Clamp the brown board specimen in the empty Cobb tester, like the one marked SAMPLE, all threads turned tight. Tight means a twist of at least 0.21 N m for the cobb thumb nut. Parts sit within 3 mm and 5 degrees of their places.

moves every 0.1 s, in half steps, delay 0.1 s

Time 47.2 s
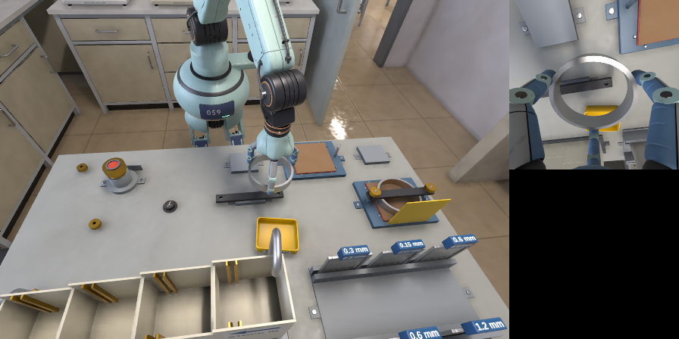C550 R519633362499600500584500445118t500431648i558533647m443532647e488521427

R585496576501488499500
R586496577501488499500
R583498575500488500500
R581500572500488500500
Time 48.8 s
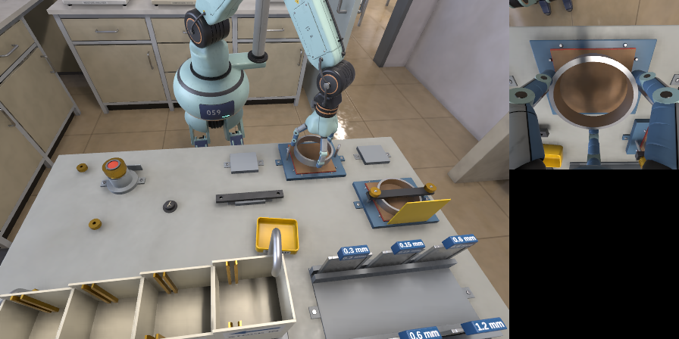C550 R555645394500600500592500460118t500431648i558533647m443532647e507523436

hold
R500504500
R500514500
R500518497
R500516497
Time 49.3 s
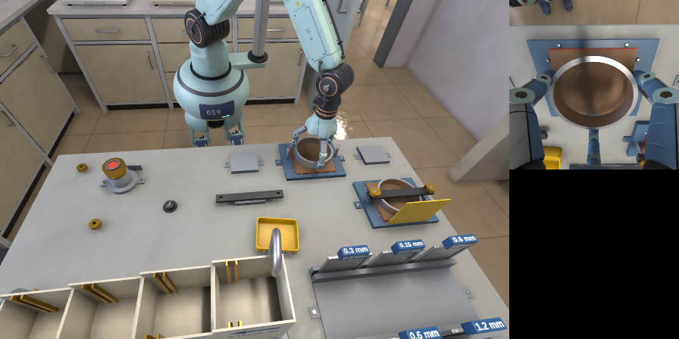C550 R555647394500600500592500460118t500431648i558533647m443532647e507524436

R500510500
R499506501
R499502501
R500500500
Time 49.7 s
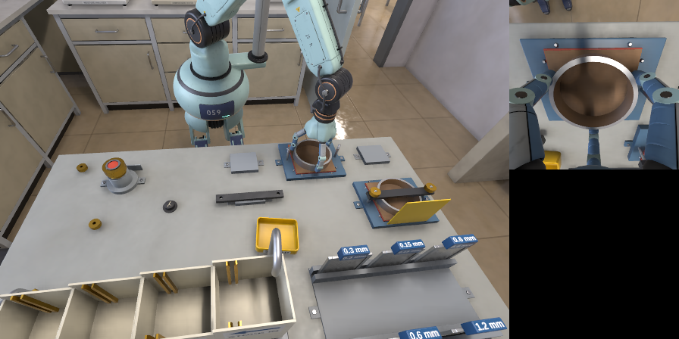C550 R555650394500600500592500460118t500431648i558533647m443532647e509525435

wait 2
R500500500t500516502i471486501m528486501
Rt500511503i482492503m518491503
Rt500499502i497499504m503500504
Rt500490500i508505501m491506501
Rt500489498i512507498m487508498
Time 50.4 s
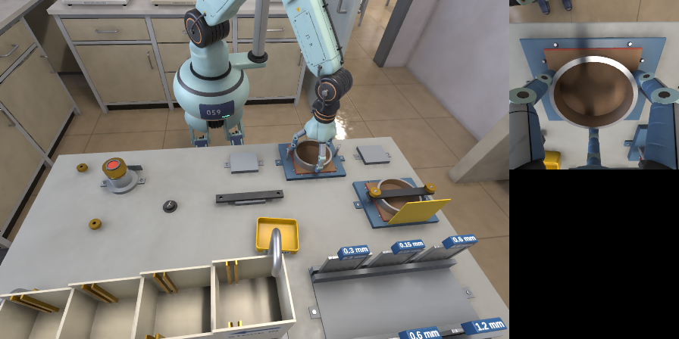C550 R555649394500600500592500460120t500430649i559534648m442533649e509525435

Rt500491498
Rt500495499
Rt500498499i503502499
hold
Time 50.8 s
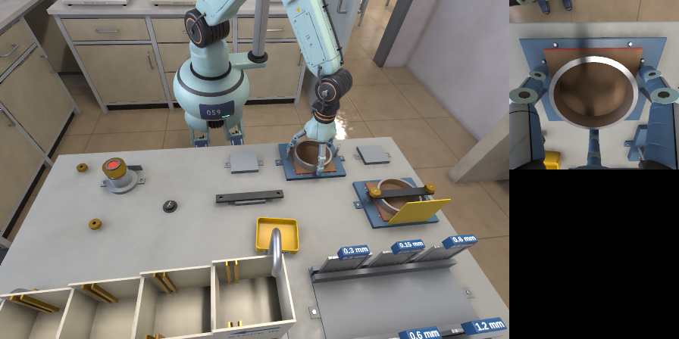C550 R555650394500600500592500460142t500419647i569540647m430540647e509525435

R500494500
R500482500
R496464496t500512500i489494500m510494500
R488444489501504501500t500513500
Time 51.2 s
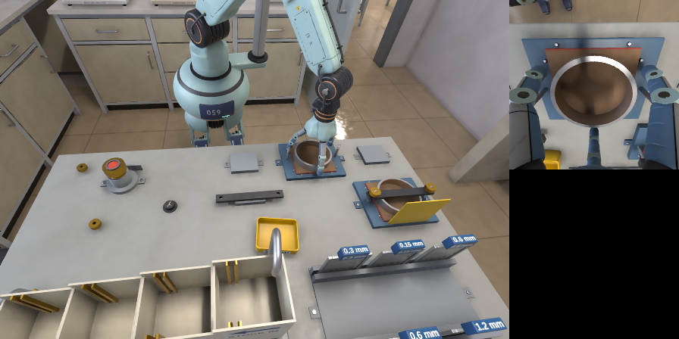C550 R555648394500600500592500460142t500418646i571541646m429541647e508524435

R475442477503514500500t500512500i490494500m509495500
R456452459503528500500t500507500i491494500m509495500
R444470448504536501500t500505500i490494500m509495500
R438482443506540503500t500504500i490494500m509495500
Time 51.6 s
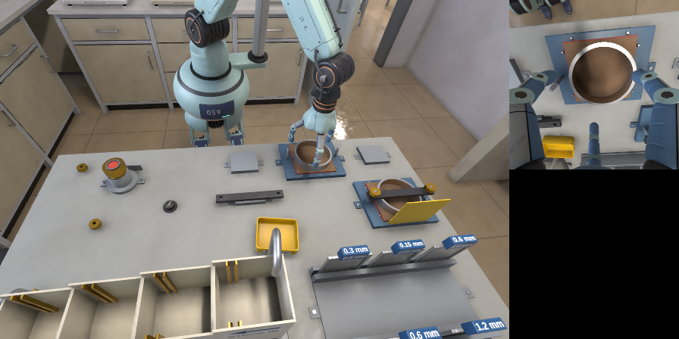C550 R549637389500600501587500450119t500433647i558534647m441534647e502519436

R437488442504544504500t500505500i490495500m509495500
R435494440503544503500t500507500i490494500m509495500
R435498440503542503500t500508500i490494500m509495500
R435500440504542504500t500508500i490494497m509495500
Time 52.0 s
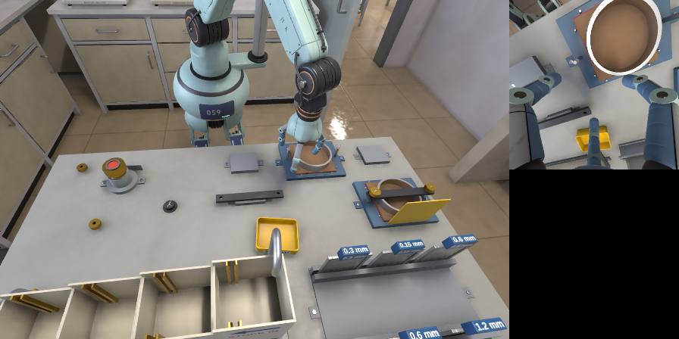C550 R538634378499600504569503428099t500438647i547527647m451528647e495520431

R437504442504542504500t500508500i490494492m510494496
R437506442502542504500t500508500i490494489m510494492
R437512442503542506500t500508500i495497493m510494488
R440516441503542506500t500512493i496498494m504498494
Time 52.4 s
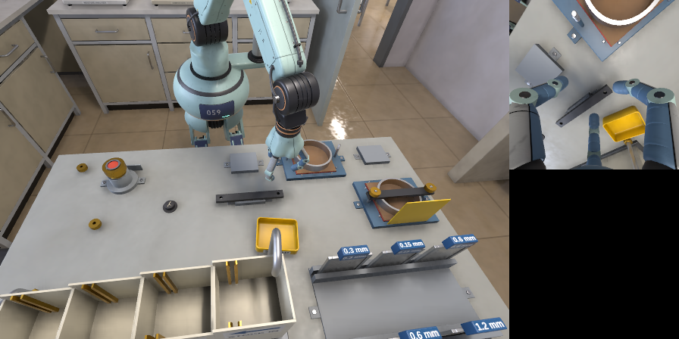C550 R522634364499600508539508408069t500450647i532518640m465520643e490524424

R446528450502534504500t500512490i497499496m503498494
R456538459500524503500t500511488m502499496
R471542473501514501500t500508495i497498498m504498497
R488534489t500506501i491495495m509495495
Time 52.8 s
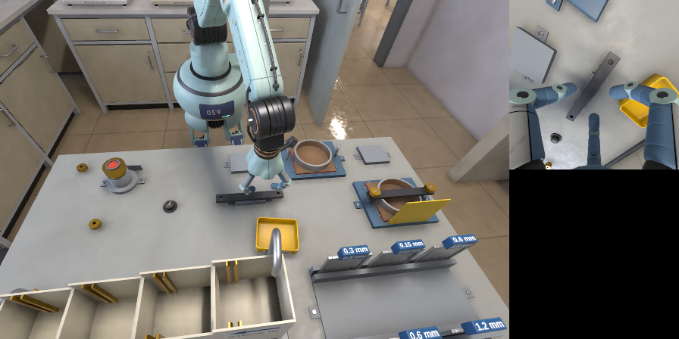C550 R510640353499599510514510402051t500465637i528516633m471517634e486532416

R497522497t500498502i500500499m500500499
R500512503t500499496i503501501m498501500
R500506500
hold
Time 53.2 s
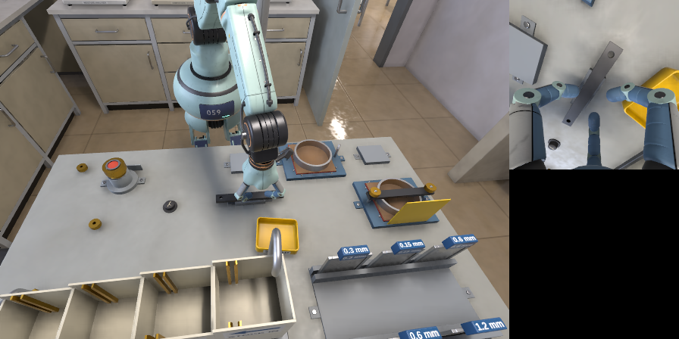C550 R508645351499599511512511401045t500467636i525515631m474515632e486535413

R500500500i501501500
hold
hold
hold
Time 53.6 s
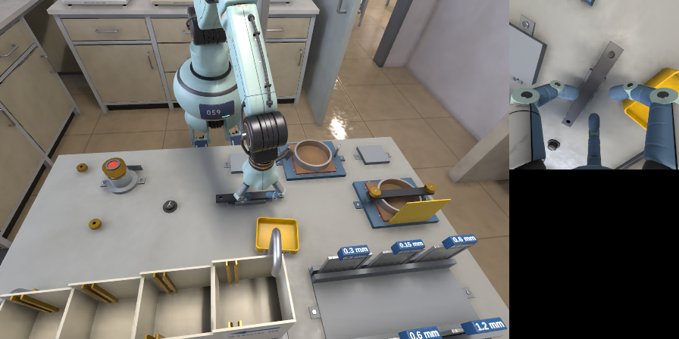C550 R508646351499599511512511401048t500468632i528516632m472516632e486535413

R492508500
R483518501500502500500
R479532502
R479542502
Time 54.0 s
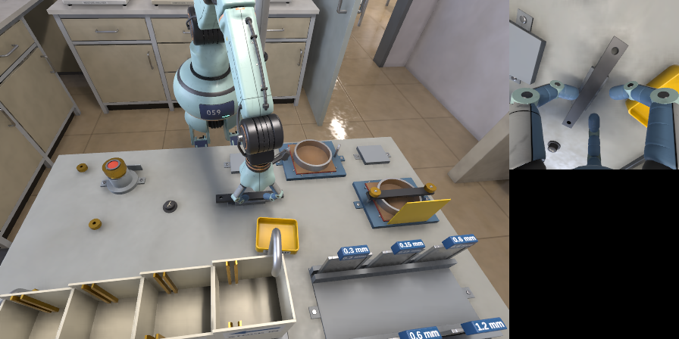C550 R506648351499599511511511401048t500468632i528516632m472516632e486536413

R486538501
R496524499
R500516494
R501512490
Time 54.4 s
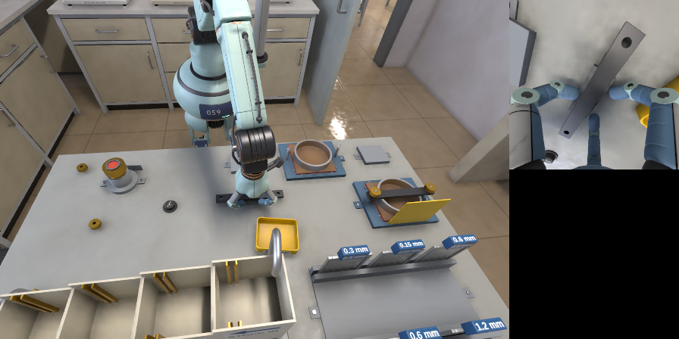C550 R503655351499599511511511401048t500468632i528516632m472516632e485539410

R501510493
R500508497
Rt500501500
hold
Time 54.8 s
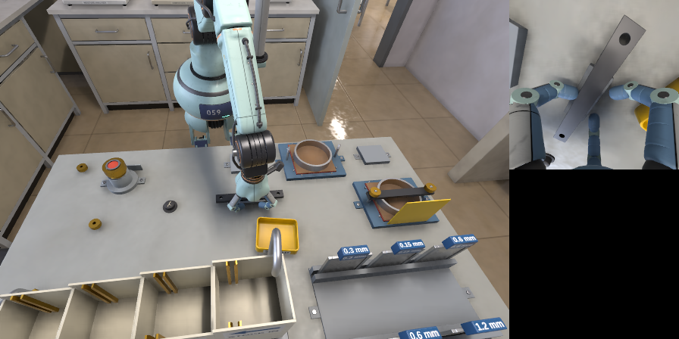C550 R503657350499599511511511401049t500467632i528516632m472516632e485541409

Rt500501501i495497500m505497500
Ri490494500m510494500
Ri490494500m510494500
Rt500500501i490494500m510494500
Ri489494500m510494500
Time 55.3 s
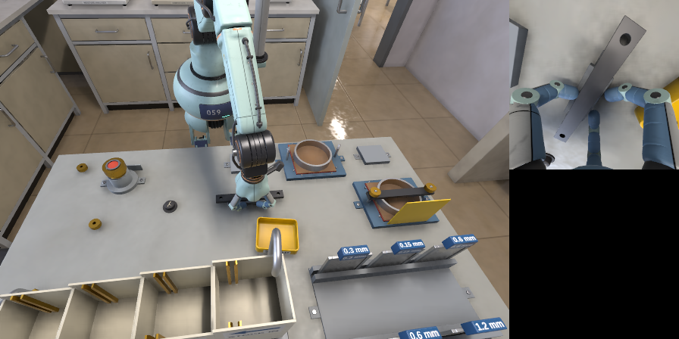C550 R503657350499599511511511401037t500467633i520512633m480512633e485541409

R500504500t500504499i498499498m502498498
Rt500509497i495496494m505495494
Rt500514495i492493490m509492490
Ri490491491m510491490
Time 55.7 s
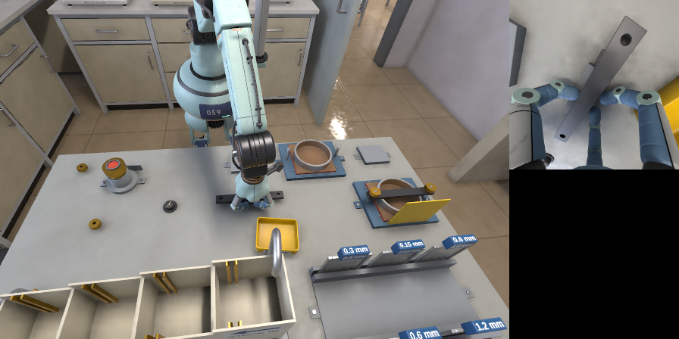C550 R503657350499599511511511401027t500470632i514510632m486510632e485541409

Rt500512496i489490493m512489492
Rt500512496i491490494
Ri490491494m510491494
Rt500512495i491492493
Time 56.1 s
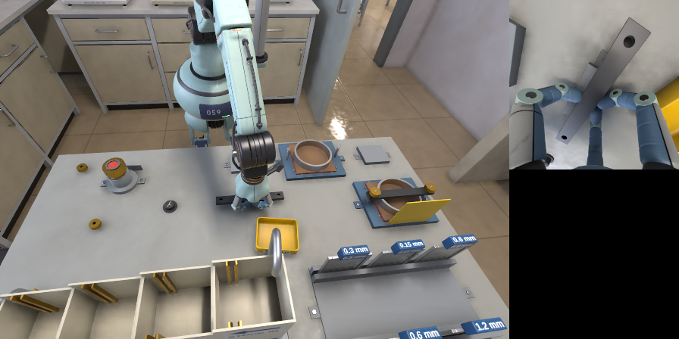C550 R503657350499599511511511401017t500474631i509508629m492508629e485541409

R501500501
R501490501
R503472503
R512442508
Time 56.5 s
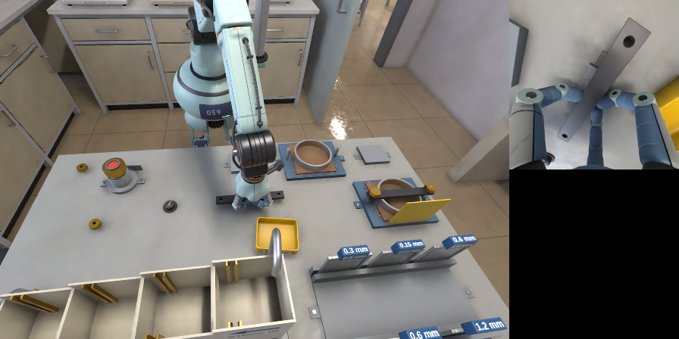C550 R504656350499599511511511401016t500474632i508508629m493508630e485541409

R526420516
R551422533
R577434549501500501500
R591454557
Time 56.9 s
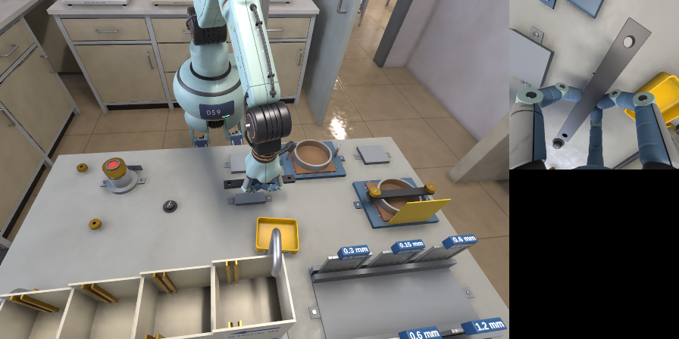C550 R512641355499599510511510401016t500473632i508508629m493508630e487532416

R600472563503500500500
R599488564
R602496567503500500500
R602500567503500500500
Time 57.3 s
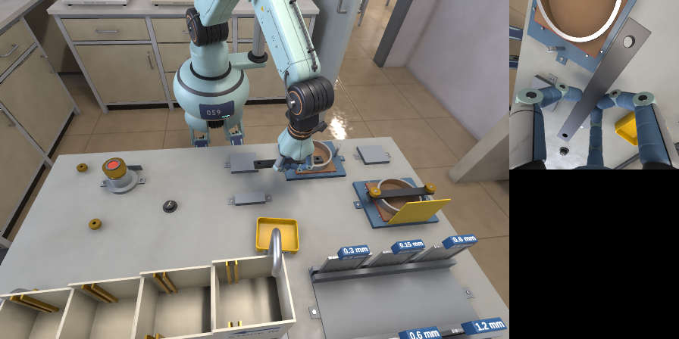C550 R533636369498599512511512401016t500473632i508508629m493508630e495527424

R599502564503500500500
R590504559
R581506554503500500500
R561510540
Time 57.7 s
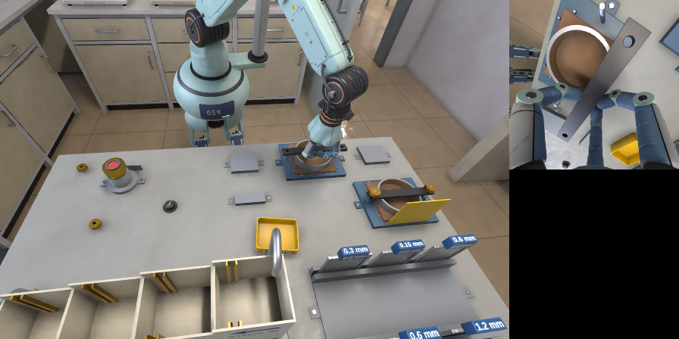C550 R554637383497599513511513401016t500473632i508508629m493508630e505528429

R541512527
R520510513
R506506503
R500502500501500499500
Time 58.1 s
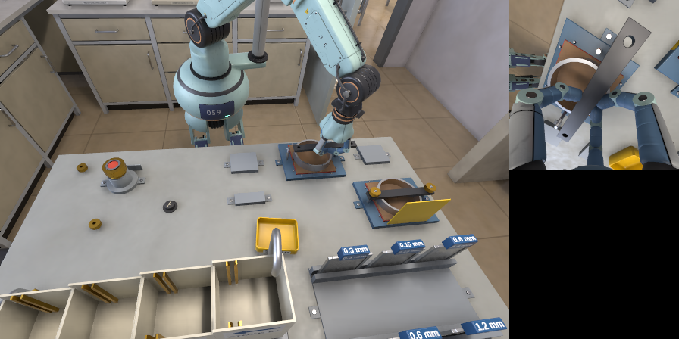C550 R562639388497599513511514402016t500473632i508508629m493508630e511531431

hold
hold
R499498499
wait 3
R493500505
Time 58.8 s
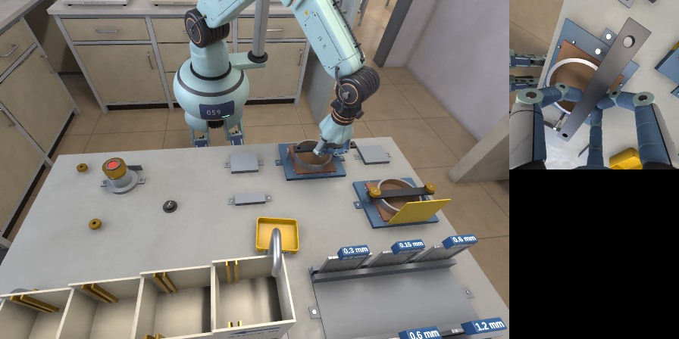C550 R562640388498599514511514402016t500473632i508508629m493508630e511531430

R485500510501500501500
R477500516504500504500
R474502519504500504500
R478502518503500503500
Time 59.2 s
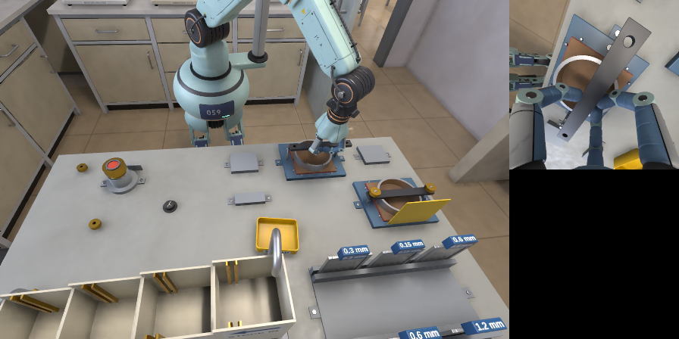C550 R558640390496599516511516402016t500473632i508508629m493508630e510530431

R486500512503500503500
R493502505
R497504500
R500506500
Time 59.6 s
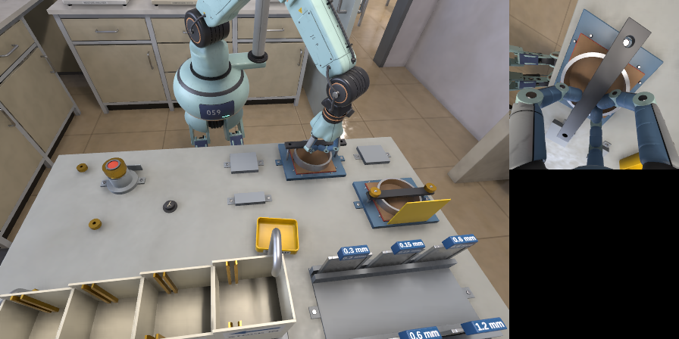C550 R555641392495598517511518402016t500473632i508508629m493508630e509528431

R500508500
R500508500
R500506500
R499504501
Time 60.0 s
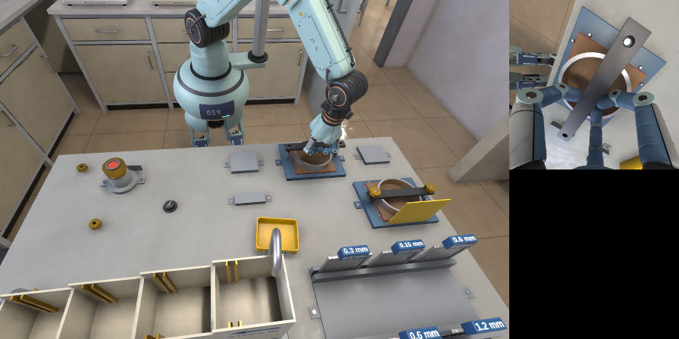C550 R555643392495598517511518402016t500473632i508508629m493508630e509529431

hold
R500498500
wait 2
R500504500
R500510500
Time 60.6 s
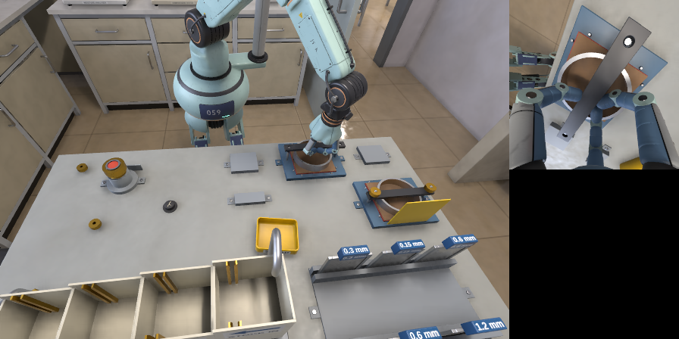C550 R555644392495598517511518402016t500473632i508508629m493508630e509530430

R500512500
R500512500
R500512500
R500508500
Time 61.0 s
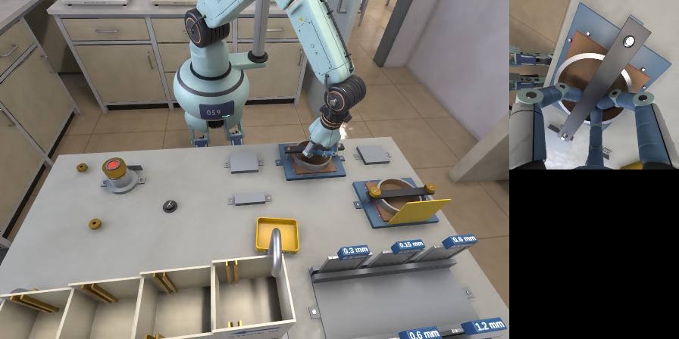C550 R555647392495598517511518402016t500473632i508508629m493508630e510531430

hold
hold
hold
R499502501t500511494i493493493m506493493
Rt500507496i502498498m498498498
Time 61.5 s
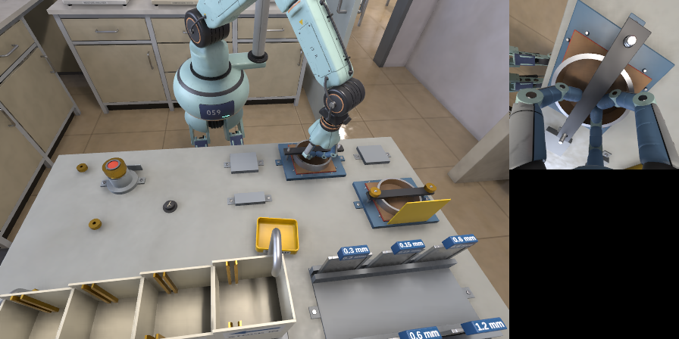C550 R555648392495598517511518402016t500473632i508508629m493508630e510532429

R500502500496500499500t500501499i512504502m487504502
R500500500493500499500t500499500i516506503m484506503
R500496500491500497500t500498500i516506503m483506503
R500496500488500495500i511504502m488504502
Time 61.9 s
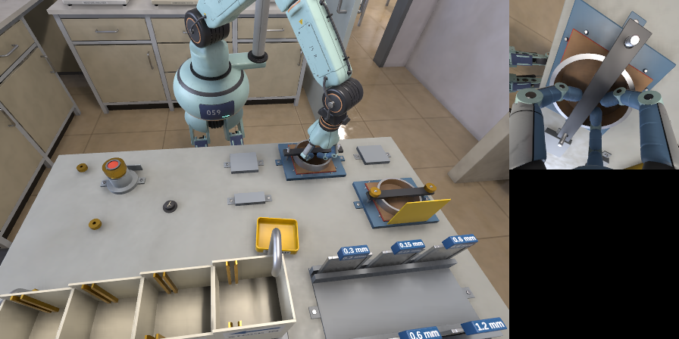C550 R555649393495599515511515402029t500473633i516511631m484511631e510531430

R500496500486500495500t500499501i504501501m496501501
R500496500484500496500t500501500i500499500m500499500
R500496500486500498500t500501500m502499500
R500496500490500496500
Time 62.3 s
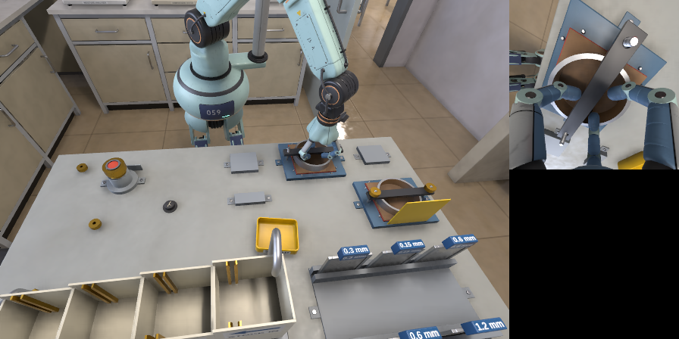C550 R555648392499600505511505401043t500471633i526514633m474515633e509527433

Ri499500500
R499498501
R500488500
R499476499t500499500i501501500m499501500
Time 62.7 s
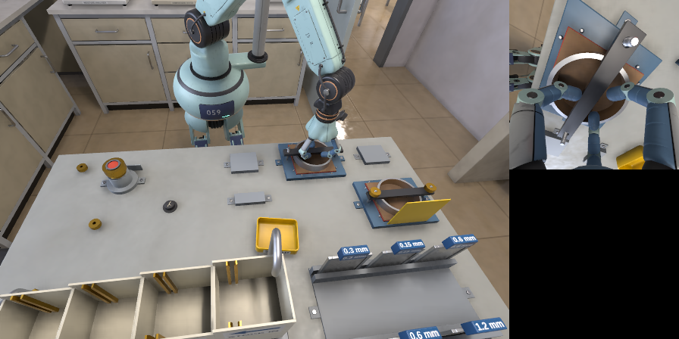C550 R555647392500600500511500401041t500472633i525514633m475514633e508525434

R488464495
R474460490
R444468478498500493500
R415478468498500487500
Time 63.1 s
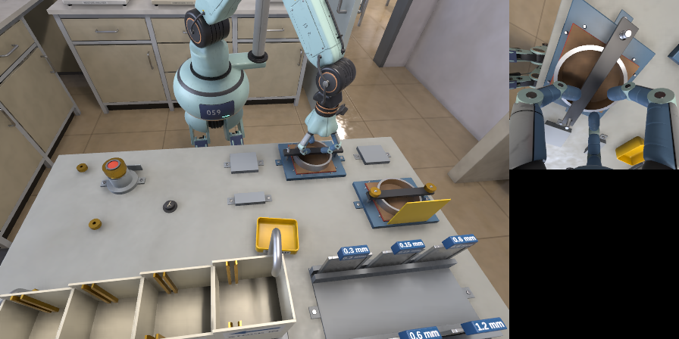C550 R553640391501600500512500401042t500471633i525515633m475515633e504521436

R398482460494498480500
R389486457491496475500
R387490458488494472500
R387492458483494471500
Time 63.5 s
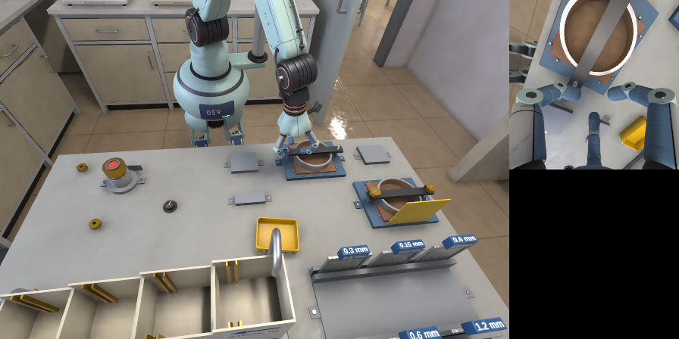C550 R532636383515599496513494401043t500471633i525515633m475515633e489513437

R388494459479496472500
R388496459477496478500
R389496457477496484500
R391498459477496490500
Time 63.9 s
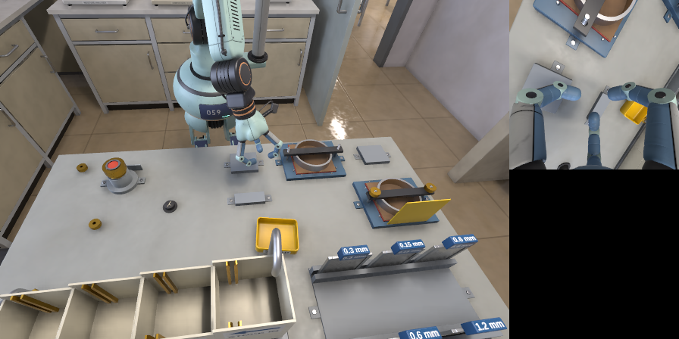C550 R508635373535592483513478403043t500471633i525515633m475515633e474509437

R394500459479496497500
R395498457482498502500
R394498456483498506500
R391500456485498510500
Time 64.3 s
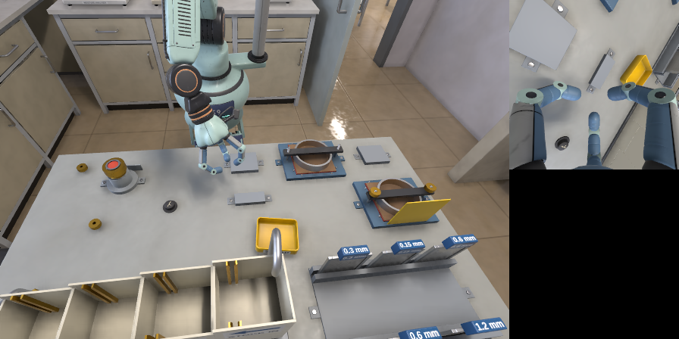C550 R485634364540587470514462408043t500471633i525515633m475515633e464510435

R392502457491498516500
R392502457496498519500
R394502456501498520500
R394502453505498521500
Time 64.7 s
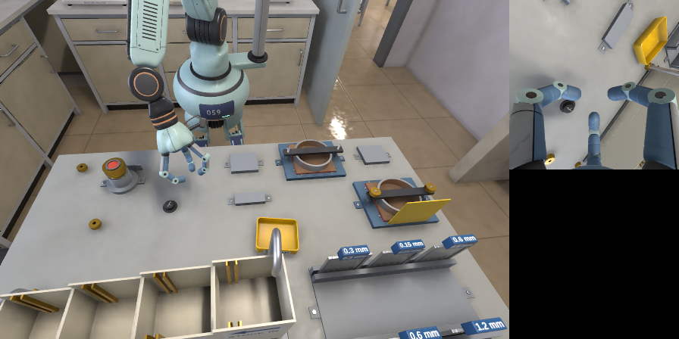C550 R464634356534587465519457412043t500471633i525515633m475515633e456513431

R396504453512496525500
R396506453518496525500
R394506453524496525500
R394508453526496524500
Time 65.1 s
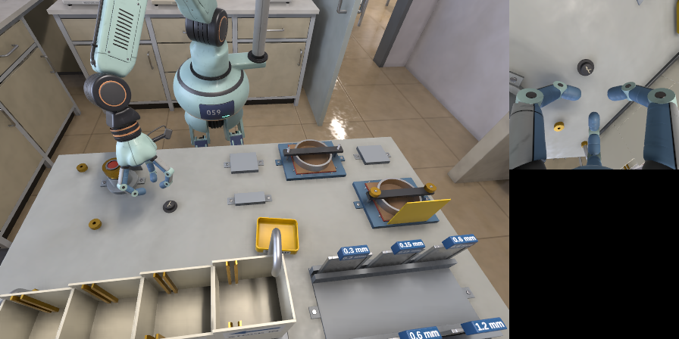C550 R437635345518595474528469409043t500471633i525515633m475515633e449520424

R392510452526496522500
R396512453525496517500
R404516457520496513500
R414520464513498509500
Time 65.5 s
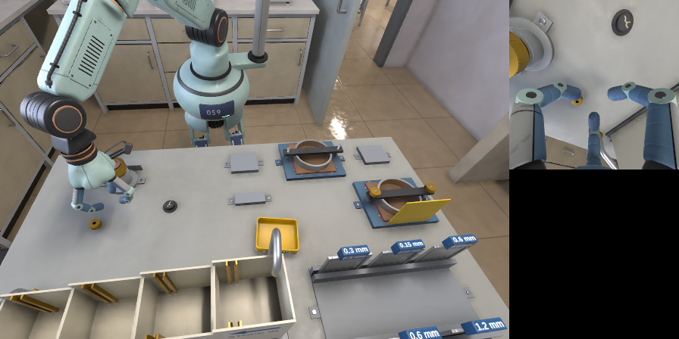C550 R413637335504600493535492406043t500471633i525515633m475515633e440537412

R437528474506498505500
R461534483
R484534491
R496530496
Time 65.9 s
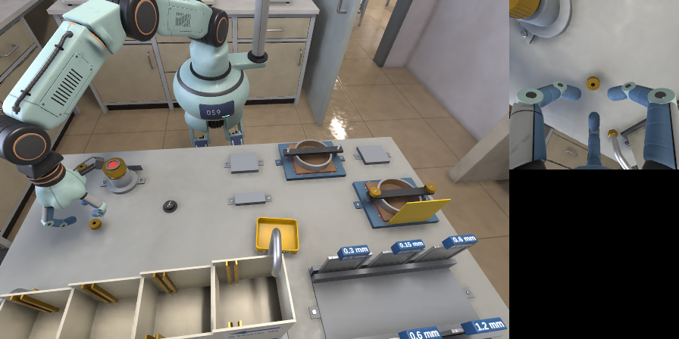C550 R398643330500600500536500407043t500471633i525515633m475515633e432554405

R501518499
R501510499500500500500
hold
hold
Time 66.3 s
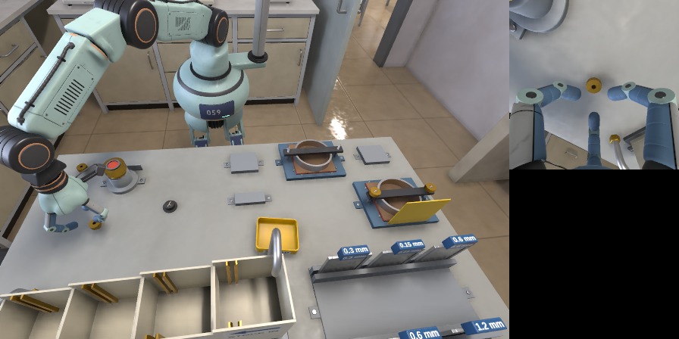C550 R398647329500600500536500407043t500471633i525515633m475515633e432557404

hold
hold
hold
R500512503
R502526504
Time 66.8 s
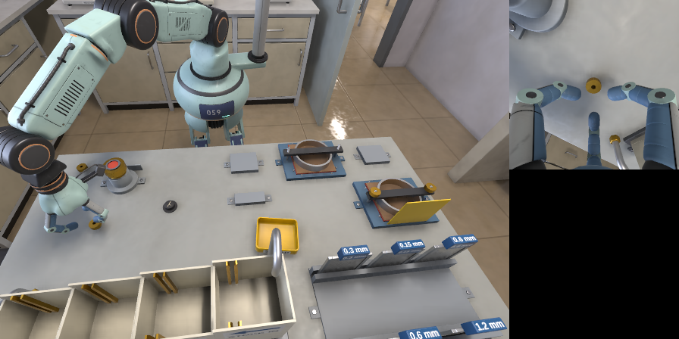C550 R398648329500600500536500407043t500471633i525515633m475515633e432557404

R502538504
R501546501
R501540501
R500526500
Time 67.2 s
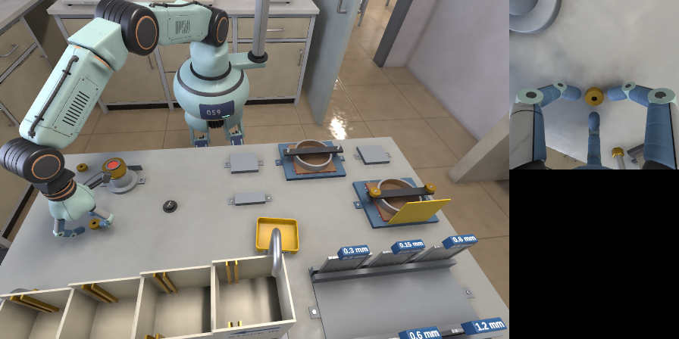C550 R398656330500600500536500407043t500471633i525515633m475515633e431560403

hold
R500504500
R500500500t500507500i495497500m505497500
Rt500513500i490494500m511494500
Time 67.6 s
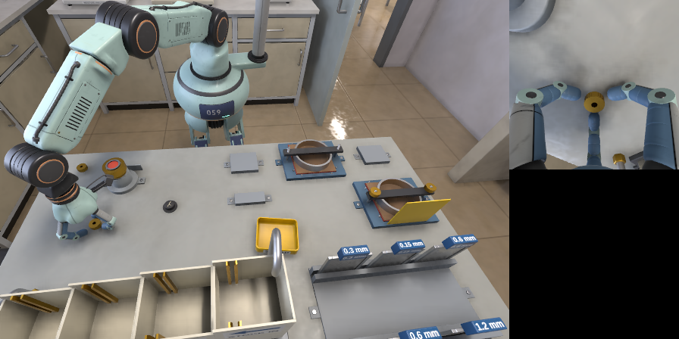C550 R398659330500600500536500407043t500471633i525515633m475515633e431562403

Ri490494500m511494500
Rt500509500i490494500m510494500
Rt500497499i499499498m501499498
Rt500500496i494496494m506496494
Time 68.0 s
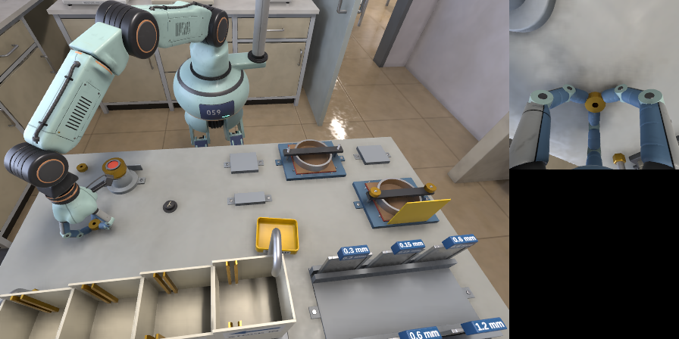C550 R398658330500600500536500407023t500482634i517510634m483510635e431561403

Rt500505493i489494490m511494490
hold
hold
Rt500505497i490495494m509496494
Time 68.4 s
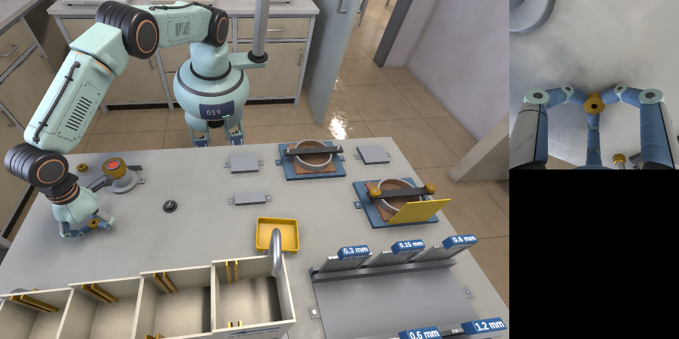C550 R398659330500600500536500407021t500481630i517509631m484508631e431562403

hold
hold
R500486500
R501470501
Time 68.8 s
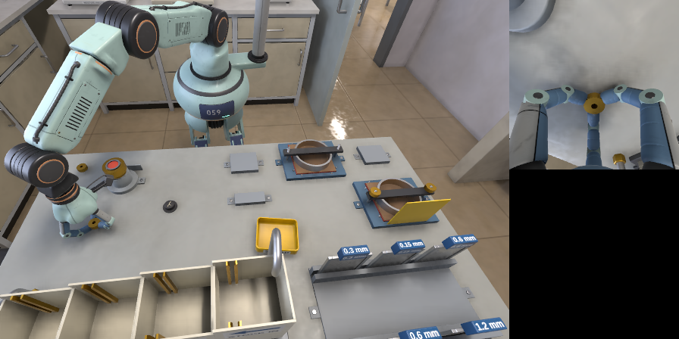C550 R398658330500600500536500407021t500481630i517509631m484508631e431562403

R506442503500496500500
R516420506500488503500
R539408517497472509500
R562412530495454514500
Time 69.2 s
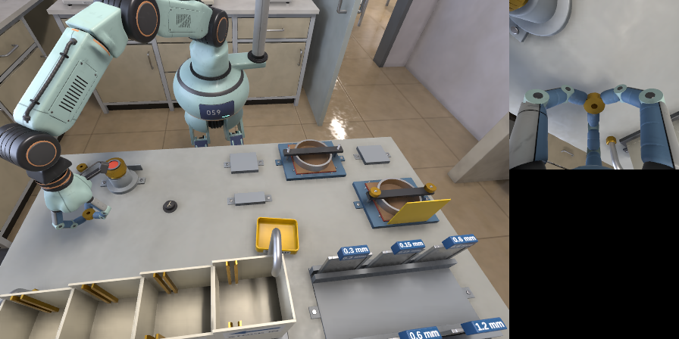C550 R401645331498600499542500409021t500481630i517509631m484508631e433553405

R584430542492438523500
R598452547493430531500
R607470550496424537500
R611484554496422540500
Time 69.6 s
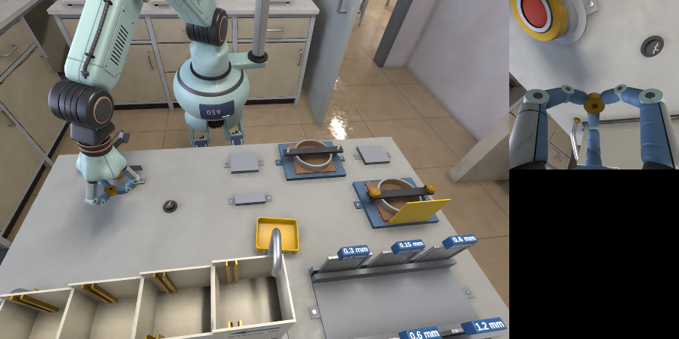C550 R419631340481597488579508439021t500481630i517509631m484508631e449528417

R610492555499426537500
R611496557501426537500
R610500555507426534500
R607500553511428529500
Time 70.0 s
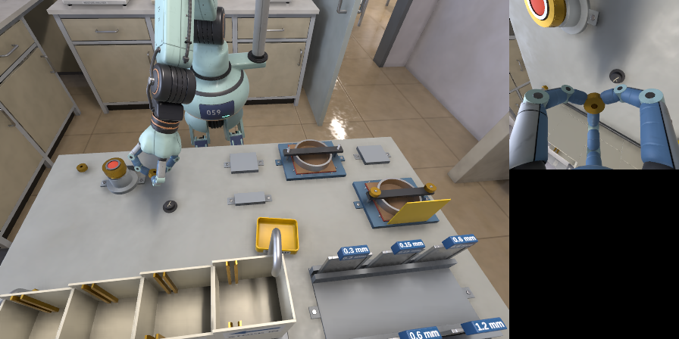C550 R443629351465589471594533490021t500481630i517509631m484508631e465514430

R607500553514426526500
R608500554516426523500
R607500553521428519500
R605500551523428516500
